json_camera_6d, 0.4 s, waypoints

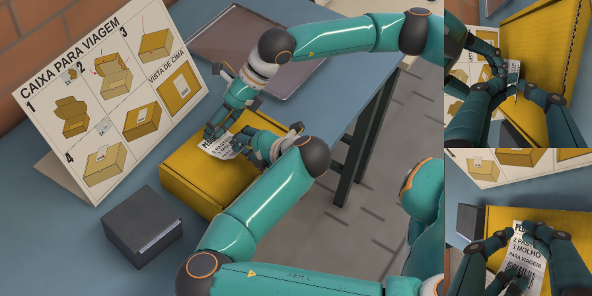R -21 -35 1176, -53 67 51, 43 -31 85, 12, tips 0 -15 146, 12 14 147, -12 14 147. L 44 0 1149, -45 -7 89, 52 79 33, 0, tips 0 6 144, 12 -6 146, -12 -7 146. Base. Camera 1013, 0 -62 -78
{"right": {"position": [-0.021, -0.035, 1.176], "rotation": [-0.730, -0.672, 0.123, 0.428, -0.310, 0.849], "gripper": 0.012, "thumb": [0.000, -0.015, 0.146], "index": [0.012, 0.014, 0.147], "middle": [-0.012, 0.014, 0.147]}, "left": {"position": [0.044, 0.000, 1.149], "rotation": [0.721, -0.614, 0.322, 0.525, 0.787, 0.326], "gripper": 0.000, "thumb": [0.000, 0.006, 0.144], "index": [0.012, -0.006, 0.146], "middle": [-0.012, -0.007, 0.146]}, "base": [0.000, 0.000, 0.000]}

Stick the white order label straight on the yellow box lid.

{"right": {"position": [-0.022, -0.026, 1.188], "rotation": [-0.729, -0.672, 0.128, 0.430, -0.305, 0.850], "gripper": 0.012, "thumb": [0.000, -0.016, 0.145], "index": [0.012, 0.014, 0.147], "middle": [-0.012, 0.014, 0.147]}, "left": {"position": [0.044, 0.000, 1.149], "rotation": [0.721, -0.613, 0.322, 0.524, 0.787, 0.326], "gripper": 0.000, "thumb": [0.000, -0.002, 0.140], "index": [0.012, 0.004, 0.141], "middle": [-0.012, 0.001, 0.142]}, "base": [0.000, 0.000, 0.000]}
